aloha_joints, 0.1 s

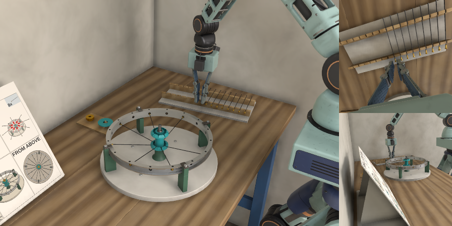R joints 18 47 -7 95 7 38 -127, 516 -203 57, 0 0 -100, -99 -15 0, 12. Torso joints 357. Base. Camera -19 967 752, 42 -75 -51, -86 -51 3
[0.311, 0.822, -0.114, 1.667, 0.131, 0.663, -2.211, 0.09, 0.357, 0.000, 0.000, 0.000]

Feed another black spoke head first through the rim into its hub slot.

[0.315, 0.840, -0.109, 1.666, 0.131, 0.643, -2.212, 0.09, 0.357, 0.000, 0.000, 0.000]
